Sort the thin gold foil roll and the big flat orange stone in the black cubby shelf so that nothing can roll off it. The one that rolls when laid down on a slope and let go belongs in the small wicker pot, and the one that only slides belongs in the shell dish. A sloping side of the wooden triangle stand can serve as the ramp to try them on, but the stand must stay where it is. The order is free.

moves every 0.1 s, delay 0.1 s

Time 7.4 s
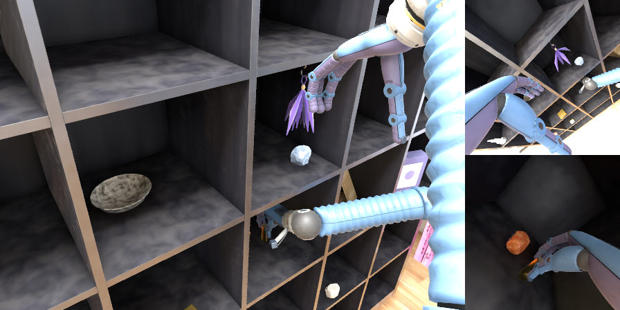C531 R531716480484592535453461579027t515523645i523564642m506565642r490559637e675657446 L548559373500600500558500419116t515527639i523389642m506389642r490388637e551584259

hold
hold
R504486497t501505500
R508473493501500501500
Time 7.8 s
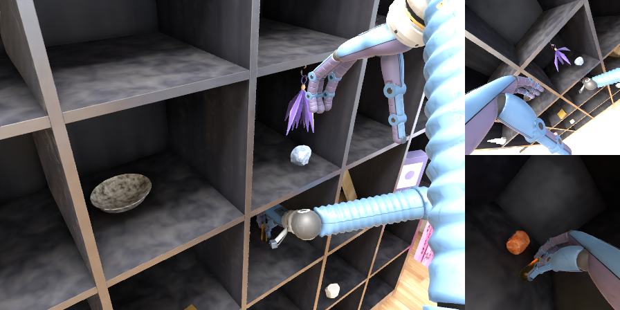C531 R531716480484592535453461579026t515523645i523564643m506564642r490559637e675657446 L548559373500600500558500419116t515527639i523389642m506389642r490388637e551584259

R517464485t500506500i500495498r500499500
R526462476501499501500
R533464472502498501500t500507500m500497499
R536467469502498501500t501508500
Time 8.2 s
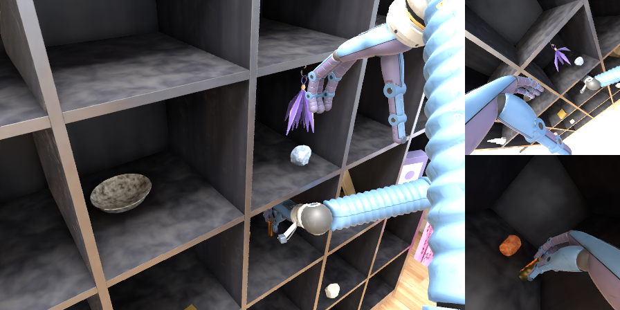C531 R539702473482591537453459578026t515523644i523563642m506564642r490558637e685646454 L548559372500600500558500419116t515527639i523389642m506389642r490388637e551584259

R537470469502499501500i499495499e523485515
R537471469502499500500e522487513
R538470469502499500500
R538469470502498501500
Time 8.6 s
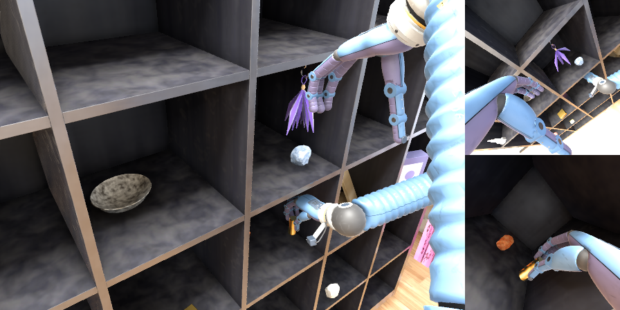C531 R554690460479589540452455575025t515524644i523564642m506564642r490558637e696639461 L548559373500600500558500419116t515527639i523389642m506389642r490388637e551584259

R538466474501498501500
R538464477501498501500
R537461481501498501500
R536459485501499501500
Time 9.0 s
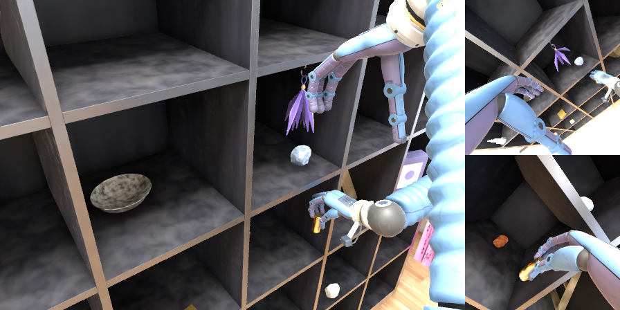C531 R570676449476588542451452573025t515524644i523564642m506564642r490558637e707629466 L548559373500600500558500419116t515527639i523389642m506389642r490388637e551584259

R535456491501499501500
R533454497500498500500
R531452504500498500500e530482507 L502498500
R528451510
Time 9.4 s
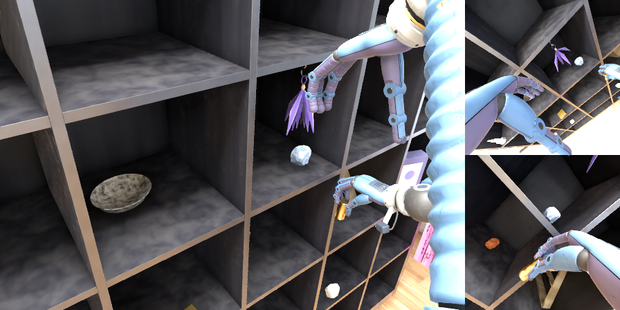C531 R584657446474587542450450571025t515524644i523564642m506564642r490558637e720619469 L548559373500600500558500419116t515527639i523389642m506389642r490388637e551584259

R524452516500499501500
R521451521
R517454526500498501500
R513456531
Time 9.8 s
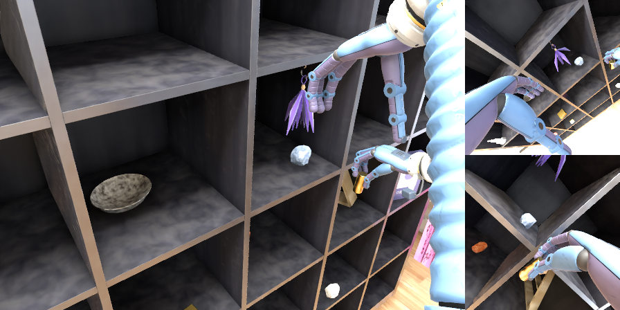C531 R593637454472586542449450570025t515524644i523564642m506564642r490558637e733612471 L548559373500600500558500419116t515527639i523389642m506389642r490388637e551584259

R509459536501499501500
R505461539501499501500
R500465542502499502500
R497468545502499502500
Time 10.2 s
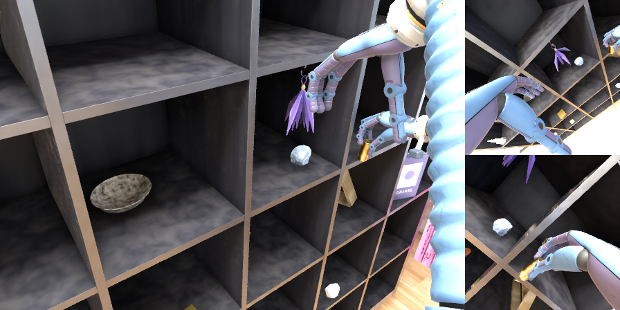C531 R596621470470586542448449568025t515524644i523564642m506564642r490558637e741608471 L548559373500600500558500419116t515527639i523389642m506389642r490388637e551584259

R494473546502498502500
R491476547502498503500
R488479548502499503500
R486482549503500502500
